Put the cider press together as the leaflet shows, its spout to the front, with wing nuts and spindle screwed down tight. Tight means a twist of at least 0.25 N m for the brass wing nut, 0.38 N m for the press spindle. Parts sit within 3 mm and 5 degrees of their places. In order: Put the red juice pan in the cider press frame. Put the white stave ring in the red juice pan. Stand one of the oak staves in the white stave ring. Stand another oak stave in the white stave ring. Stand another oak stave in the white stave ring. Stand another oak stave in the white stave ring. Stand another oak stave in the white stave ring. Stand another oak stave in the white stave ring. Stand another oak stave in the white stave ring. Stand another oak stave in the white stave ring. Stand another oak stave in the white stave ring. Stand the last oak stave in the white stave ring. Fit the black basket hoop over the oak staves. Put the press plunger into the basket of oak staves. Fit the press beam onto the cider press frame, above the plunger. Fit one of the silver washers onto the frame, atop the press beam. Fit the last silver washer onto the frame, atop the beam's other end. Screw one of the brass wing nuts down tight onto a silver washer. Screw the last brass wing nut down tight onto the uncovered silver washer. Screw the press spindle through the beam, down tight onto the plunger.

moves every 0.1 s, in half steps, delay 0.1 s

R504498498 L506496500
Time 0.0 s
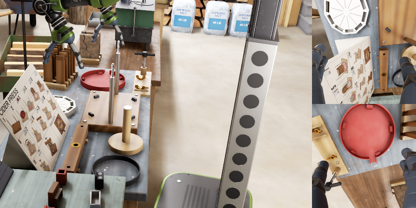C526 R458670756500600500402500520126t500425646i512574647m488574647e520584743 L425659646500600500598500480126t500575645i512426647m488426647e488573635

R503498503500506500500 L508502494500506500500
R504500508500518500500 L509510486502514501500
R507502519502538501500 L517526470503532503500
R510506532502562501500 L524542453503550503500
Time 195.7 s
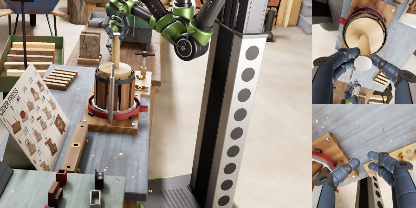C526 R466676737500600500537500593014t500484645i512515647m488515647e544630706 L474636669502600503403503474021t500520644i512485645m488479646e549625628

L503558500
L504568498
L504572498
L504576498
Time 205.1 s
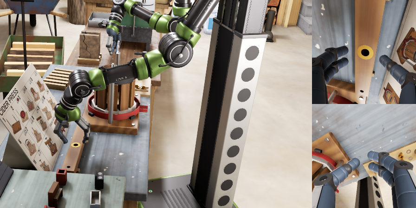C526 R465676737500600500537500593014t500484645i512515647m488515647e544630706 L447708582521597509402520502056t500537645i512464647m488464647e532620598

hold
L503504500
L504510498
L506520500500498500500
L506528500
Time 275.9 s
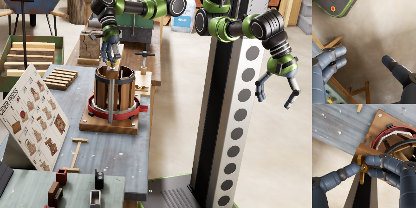C526 R472653635507599488450514586013t500483629i512512631m488515630e528606708 L608636546500600500585500447063t500541645i512461646m488461646e564603633

R463490522t500472509i500524507m500522510
R461488527t500473512i500518509m500516510
R467492533t500489509i500511507m500509507
R478496542t500501503i500507504m500505503
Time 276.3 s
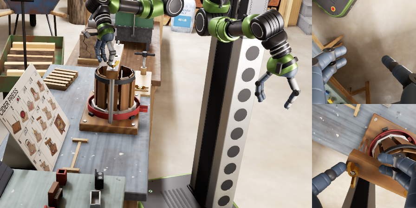C526 R466652638507599488450514586065t500453639i512535639m488536639e525606707 L608636546500600500585500447063t500541645i512461646m488461646e564603633

R490498549t500506500
R507498550t500506499i500502501
R525500548t500506500
R540500534t500507499
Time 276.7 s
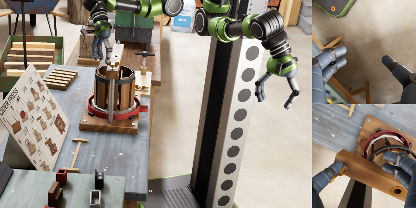C526 R464652644507599488451514586068t500455640i512540641m488539641e527606709 L608636546500600500585500447063t500541645i512461646m488461646e564603633

R550500519t500506500
R552500497t500504500
R549500476
R534500460t500499500
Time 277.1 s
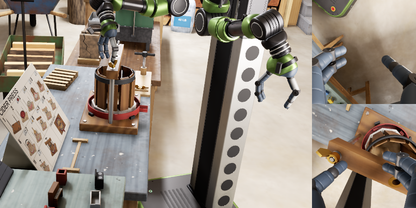C526 R472652648507599488451514586059t500463640i512540641m488540641e534606713 L608636546500600500585500447063t500541645i512461646m488461646e564603633

R516500450t500497500
R493500450t500495500
R472500456t500494501
R455500473t500494501
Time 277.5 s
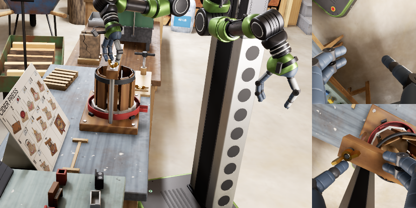C526 R474652640507599488450514586059t500463639i512540641m488540641e531606710 L608636546500600500585500447063t500541645i512461646m488461646e564603633

R448500490t500494501
R452500514
R460500532
R478498547t500501500
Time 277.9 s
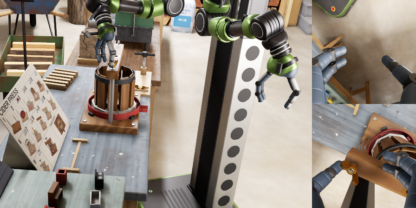C526 R466652639507599488450514586067t500455641i512540641m488540641e526606707 L608636546500600500585500447063t500541645i512461646m488461646e564603633

R497498553t500503500
R518498550t500505499
R536500541
R549500523t500506499
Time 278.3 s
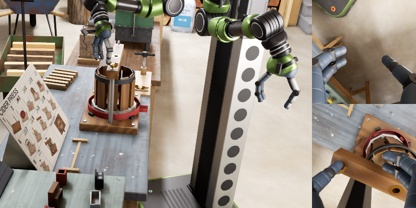C526 R465652646507599488451514586067t500455640i512540641m488540641e529606710 L608636546500600500585500447063t500541645i512461646m488461646e564603633

R554500504t500505500
R551500480
R539500463
R520502451
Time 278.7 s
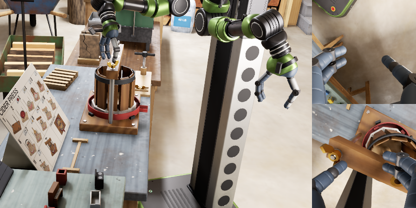C526 R473652647507599488451514586059t500463640i512540641m488540641e534606713 L608636546500600500585500447063t500541645i512461646m488461646e564603633

R500500448t500496500
R478500455
R460500466t500494500
R451500487t500495501
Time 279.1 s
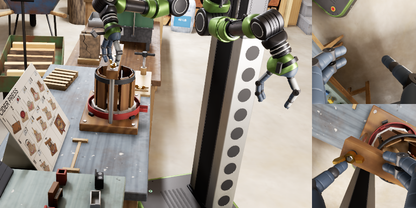C526 R473652639507599488450514586061t500461640i512540641m488540641e529606710 L608636546500600500585500447063t500541645i512461646m488461646e564603633

R449500504t500496501
R463498510
R479498509t500501500
hold
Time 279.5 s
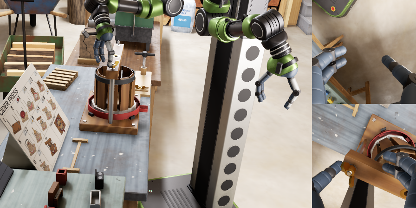C526 R466652639507599488450514586067t500455641i512540641m488540641e525606707 L608636546500600500585500447063t500541645i512461646m488461646e564603633

R499498504500500500500t500503499
Rt500504499
Rt500504499
R500500503t500504500
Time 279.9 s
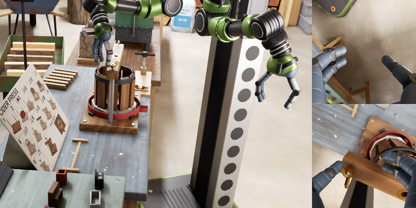C526 R465652639507599488450514586066t500456640i512540641m488540641e525606707 L608636546500600500585500447063t500541645i512461646m488461646e564603633

R496500517t500504500
R492500535t500504500
R500498547t500504500
R514500551t500504500
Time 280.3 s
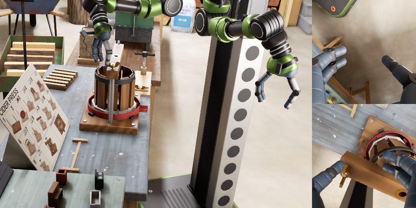C526 R464652642507599488450514586064t500458640i512540641m488540641e526606708 L608636546500600500585500447063t500541645i512461646m488461646e564603633

R532500543
R545500530
R552500510
R553500490
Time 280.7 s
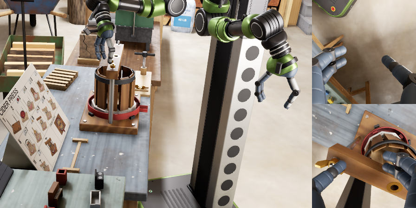C526 R468653648507599488451514586061t500461640i512540641m488540641e532606712 L608636546500600500585500447063t500541645i512461646m488461646e564603633

R541500470t500499500
R527500455
R506500450t500496500
R484500450t500495500
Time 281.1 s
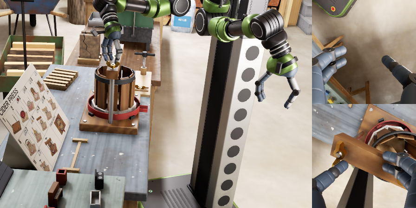C526 R474653644507599488450514586058t500464640i512540641m488540641e533606712 L608636546500600500585500447063t500541645i512461646m488461646e564603633

R466500463t500494500
R453498478t500494501
R450498500
R452498520
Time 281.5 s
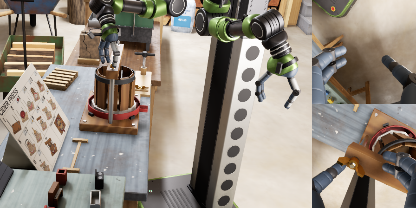C526 R469653638507599488450514585065t500457640i512540641m488540641e527606708 L608636546500600500585500447063t500541645i512461646m488461646e564603633

R465500538
R483500551t500502500
R506500552t500504499
R525500548
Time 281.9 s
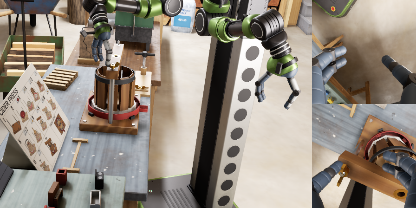C526 R464653643507599488450514586068t500454641i512540641m488540641e527606709 L608636546500600500585500447063t500541645i512461646m488461646e564603633

R541500532t500506499
R551500517t500505500
R554500495t500504500
R549500476
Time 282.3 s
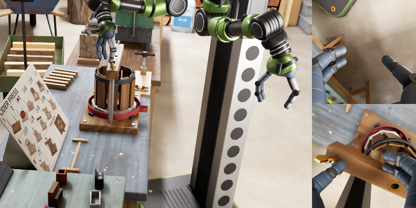C526 R469653648507599488451514586062t500460640i512540641m488540641e532606711 L608636546500600500585500447063t500541645i512461646m488461646e564603633

R532500459
R514500449t500497501
R490500450t500496501
R474502457t500494501
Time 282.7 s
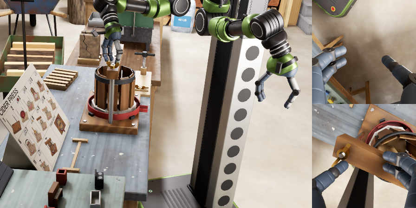C526 R474653643507599488451514586059t500464640i512540641m488540641e533606712 L608636546500600500585500447063t500541645i512461646m488461646e564603633

R457502474t500494501
R448500490t500495500m500500501
R450500513
R459500530
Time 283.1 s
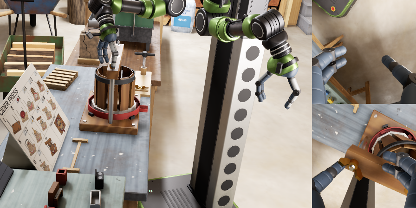C526 R468653638507599488450514585067t500456641i512540641m488540641e526606708 L609636546500600500585500447063t500541645i512461646m488461646e564603633

R475500542
R491498545t500503500
R503498539t500505500
R510498532t500508500
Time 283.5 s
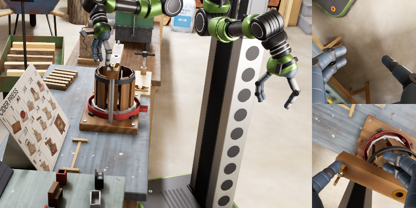C526 R464653643507599488450514586070t500452640i512540641m488540642e526606708 L608636546500600500585500447063t500541645i512461646m488461646e564603633

R512500523t500510499
R512500520t500512499
R511500517t500513499
Rt500515498
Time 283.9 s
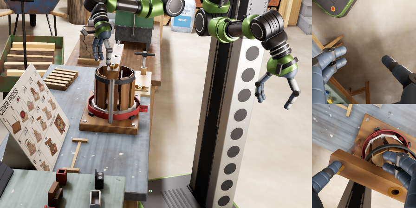C526 R464653645506599488451514586071t500451641i512540641m488540642e528606709 L608637545500600500585500447063t500541645i512461646m488461646e564603633

Rt500516498
Rt500517498
Rt500518497
Rt500519497
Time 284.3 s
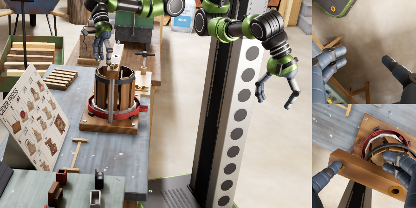C526 R464653646506599488452514587070t500452640i512540641m488540642e528606710 L608637546500600500585500447063t500541645i512461646m488461646e564603634

R510500516t500520497
R513500519t500521497
R514500520t500521497
R513500522t500522497
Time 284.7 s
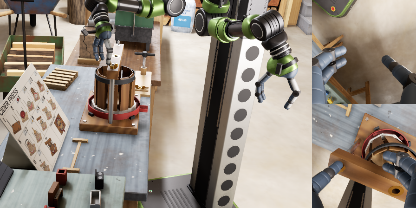C526 R465653646506599488452514587068t500455640i512540641m488540642e529606710 L608637545500600500585500447063t500541645i512461646m488461646e564603634

Rt500522496
R512500520t500522496
Rt500523496
hold
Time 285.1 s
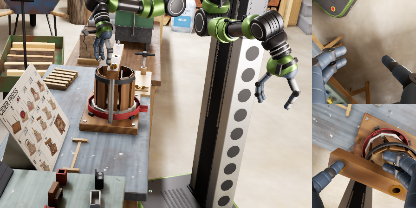C526 R465653646506599488453514587067t500456640i512540641m488540642e529606710 L608637545500600500585500447063t500541645i512461646m488461646e564603634

Rt500523495
Rt500524495
Rt500516488i500492490m500492489
Rt500516489i500488490m500488489
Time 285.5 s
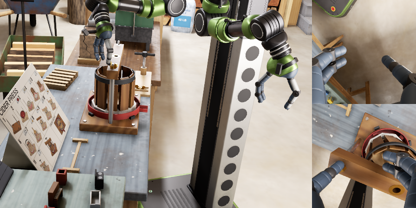C526 R465653646506599488453514587066t500457640i512539641m488540641e529606710 L608637545500600500585500447063t500541645i512461646m488461646e564602634

Ri500489491m500489491
Rt500517494i500490497m500490497
Rm500489499
Ri500495500m500495500
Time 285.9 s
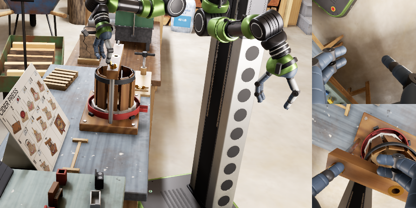C526 R465654646506599489453513587050t500458634i512525631m488525631e529606710 L608636546500600500585500447063t500541645i512461646m488461646e564603634

Ri500495500m500495500
Ri500495500m500497500
hold
Rt500513497i500498500
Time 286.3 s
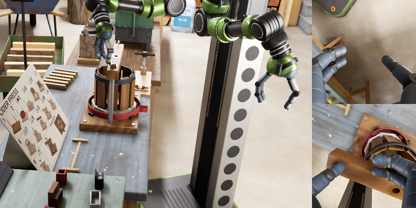C526 R465654646506599489453513587043t500459634i512519631m488519631e529606710 L608637545500600500585500447063t500541645i512461646m488461646e564603634

Rt500511498i500497499m500497499
Rt500519494i500493496m500492496
Rt500528489i500488493m500488493
Rt500531487i500489494m500488494
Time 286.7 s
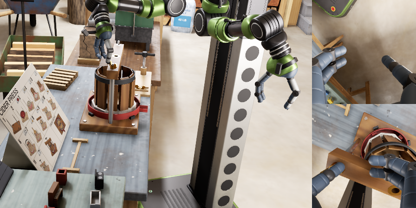C526 R465653646506599489453513587030t500464633i512512627m488512627e529606710 L608637545500600500585500447063t500541645i512461646m488461646e564603634

Rt500525487i500492497m500493497
Rt500501503i500510506m500510506
hold
Rt500494506m500511505
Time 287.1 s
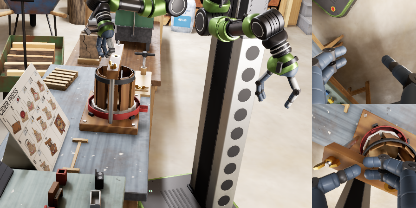C526 R467653649507599488451514586012t500483628i512513629m488513629e530606711 L609636547500600500585500447063t500541645i512461646m488461646e564603634

hold
hold
hold
hold
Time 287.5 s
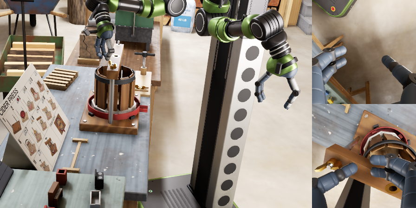C526 R466653648507599488450514586019t500481629i512518631m488518631e529606710 L608636546500600500585500447063t500541645i512461646m488461646e564603633

R502498501
R495498496
R489498491
R488496487
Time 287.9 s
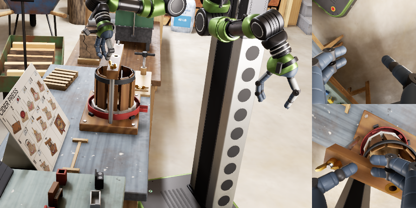C526 R465653647507599488450514586020t500481629i512518631m488518631e529606710 L608636546500600500585500447063t500541645i512461646m488461646e564603633

R489492485
R493486486
R496476492
R500466497
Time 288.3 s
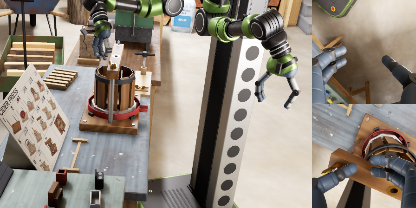C526 R464651645507599488450514586020t500481629i512518631m488518631e526606708 L608636546500600500585500447063t500541645i512461646m488461646e564603633

R499460517500504500500
R498456546500510500500
R494472584502518501500
R492500619503524500500
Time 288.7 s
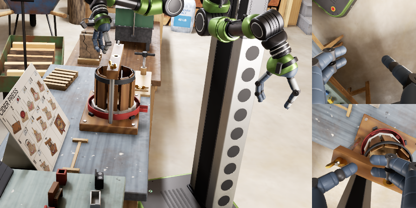C526 R463645651506599488454514588020t500481629i512518631m488518631e528606710 L608636546500600500585500447063t500541645i512461646m488461646e564603633

R489532643506530500500
R487558654506532500500
R487572654506532500500
R490582651506532500500
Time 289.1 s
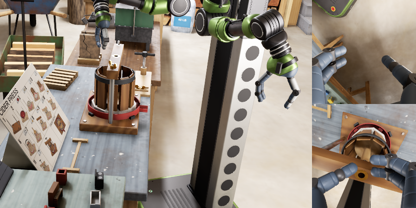C526 R461651672505599488468513594020t500481629i512518631m488518631e535606713 L608636546500600500585500447063t500541645i512461646m488461646e564603633

R491586647506532500500
R494588647504532498500
R501592645505532497500
R511596642504534495500
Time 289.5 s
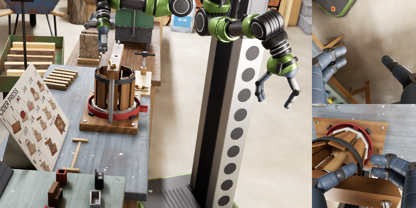C526 R459666699504599489488511599020t500481629i512518631m488518631e540606712 L608636546500600500585500447063t500541645i512461646m488461646e564603633

R523596634504534495500
R533590622502532494500
R554586606503526497500
R580586594503522497500
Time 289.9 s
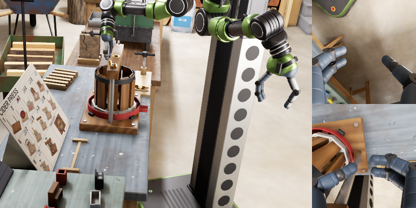C526 R463681719505599488507511599020t500481629i512518631m488518631e538606711 L608636546500600500585500447063t500541645i512461646m488461646e564603633

R608586580501518498500
R629588570503514500500
R639586555504514501500
R639582537510514503500
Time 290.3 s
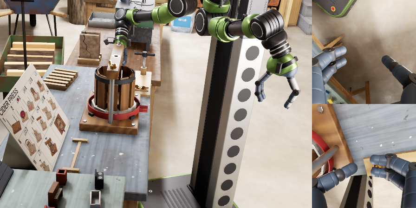C526 R482696732504599488516511598020t500481629i512518631m488518631e542606705 L608636546500600500585500447063t500541645i512461646m488461646e564603633

R621576518515512504500
R594566503519510506500
R566560496517508504500
R539552494514506502500
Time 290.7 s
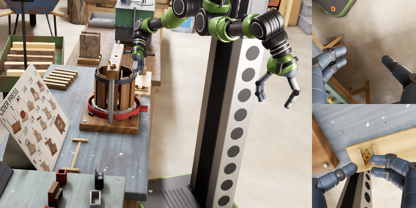C526 R499707734500600496523504597020t500481629i512518631m488518631e546604697 L609636546500600500585500447063t500541645i512461646m488461646e564603633

R521540497
R510524498
R504512501503500500500
hold
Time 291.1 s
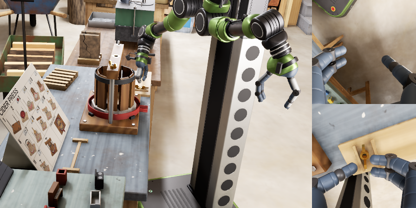C526 R501712734500600499524501597020t500481629i512518631m488518631e546604696 L608636546500600500585500447063t500541645i512461646m488461646e564603633

hold
R501500498
hold
R500504500
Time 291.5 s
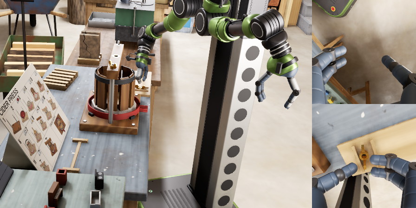C526 R502712734500600500524500597020t500481629i512518631m488518631e546604696 L608636546500600500585500447063t500541645i512461646m488461646e564603633

R499512502
R499520502
R500526500
R500530500
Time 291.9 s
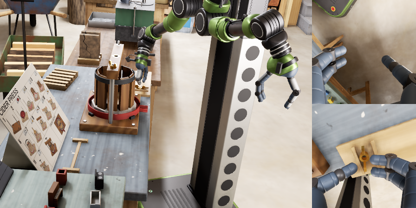C526 R501715734500600500524500597020t500481629i512518631m488518631e545604697 L608636546500600500585500447063t500541645i512461646m488461646e564603633

R500530500
R499526502
R500520500
hold
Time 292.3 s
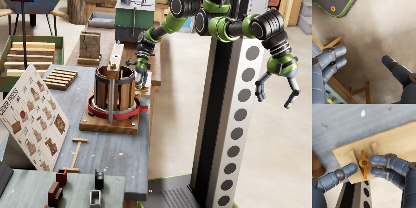C526 R501720734500600500524500597020t500481629i512518631m488518631e543605701 L608636546500600500585500447063t500541645i512461646m488461646e564603633

hold
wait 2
Rt500504500i500496500m500496500
Rt500505500i500495500m500495500
Rt500505500i500495500m500495500
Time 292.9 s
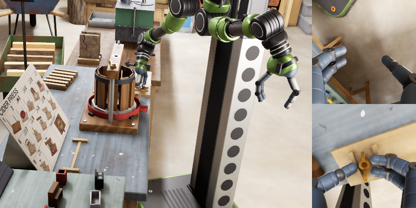C526 R501720734500600500524500597018t500482629i512517631m488517631e542605701 L608636546500600500585500447063t500541645i512461646m488461646e564603633

Rt500505500i500495500m500495500
Rt500505500i500495500m500495500
Rt500505500i500495500m500499500
Rt500505500i500494500
